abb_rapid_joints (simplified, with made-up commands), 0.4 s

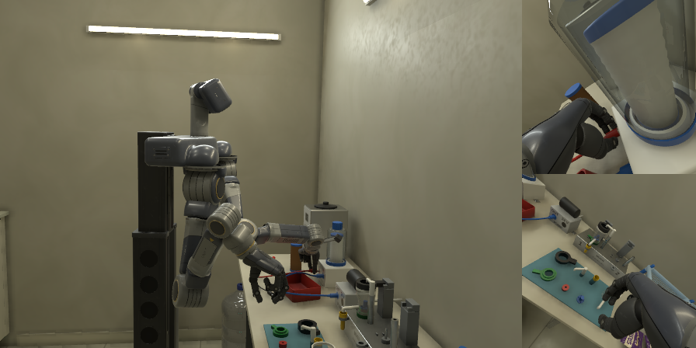R joints 107 13 -43 130 51 -115 -40, 273 -371 192, 1 0 -100, 99 16 1, 23, tips 15 28 124, 24 66 126, 7 66 125, -10 40 66, -21 40 59. L joints -59 49 93 81 -96 -66 88, 461 298 49, 10 19 -98, 14 -97 -17, 10, tips 15 -34 125, 25 -59 125, 6 -60 124, -10 -43 55, -22 -42 51. Torso joints 595. Base. Camera 274 -1431 622, -2 99 -10, 100 3 2
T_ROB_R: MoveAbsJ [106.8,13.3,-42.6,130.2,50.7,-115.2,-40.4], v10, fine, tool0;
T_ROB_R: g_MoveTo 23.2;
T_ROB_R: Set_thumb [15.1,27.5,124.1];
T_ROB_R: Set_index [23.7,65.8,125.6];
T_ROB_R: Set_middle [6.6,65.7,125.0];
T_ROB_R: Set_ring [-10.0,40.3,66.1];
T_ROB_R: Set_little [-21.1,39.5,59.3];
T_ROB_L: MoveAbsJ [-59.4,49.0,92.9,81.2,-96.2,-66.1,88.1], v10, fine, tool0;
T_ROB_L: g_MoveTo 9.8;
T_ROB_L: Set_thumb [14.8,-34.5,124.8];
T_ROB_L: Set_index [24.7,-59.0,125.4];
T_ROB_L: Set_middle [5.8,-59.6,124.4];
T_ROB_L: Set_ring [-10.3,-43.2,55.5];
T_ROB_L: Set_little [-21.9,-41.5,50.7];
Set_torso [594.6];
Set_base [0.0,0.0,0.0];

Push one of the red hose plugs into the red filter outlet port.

T_ROB_R: MoveAbsJ [106.6,13.4,-42.7,130.1,50.5,-115.0,-40.2], v10, fine, tool0;
T_ROB_R: g_MoveTo 22.8;
T_ROB_R: Set_thumb [15.1,27.6,124.1];
T_ROB_R: Set_index [23.7,65.9,125.6];
T_ROB_R: Set_middle [6.5,65.5,125.0];
T_ROB_R: Set_little [-20.8,39.5,59.3];
T_ROB_L: MoveAbsJ [-56.9,49.6,91.1,78.6,-97.1,-66.5,88.8], v30, fine, tool0;
T_ROB_L: g_MoveTo 0.0;
T_ROB_L: Set_thumb [23.1,-77.7,99.7];
T_ROB_L: Set_index [19.7,-36.7,115.5];
T_ROB_L: Set_middle [4.5,-39.1,112.3];
T_ROB_L: Set_ring [-10.6,-43.6,55.3];
T_ROB_L: Set_little [-21.4,-41.5,50.6];
